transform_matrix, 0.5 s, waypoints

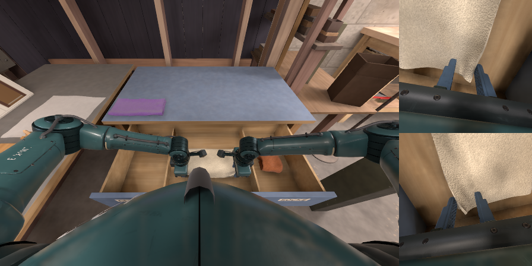R 367 -167 665, 7 -1 -100, 100 1 7, 35. L 367 71 666, 7 1 -100, -100 1 -7, 35. Base. Head 0 50. Camera 107 0 1242, 64 0 -77, 0 -100 0
right matrix: -0.011 0.998 0.069 0.367 1.000 0.012 -0.011 -0.167 -0.012 0.069 -0.998 0.665; gripper: 0.035
left matrix: -0.007 -0.997 0.071 0.367 -1.000 0.007 0.009 0.071 -0.010 -0.071 -0.997 0.666; gripper: 0.035
base: 0.000 0.000 0.000
head: 0.000 0.873

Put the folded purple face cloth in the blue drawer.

right matrix: -0.011 0.998 0.068 0.359 1.000 0.012 -0.010 -0.163 -0.011 0.068 -0.998 0.762
left matrix: 0.005 -0.998 0.070 0.358 -1.000 -0.004 0.009 0.074 -0.008 -0.070 -0.998 0.763
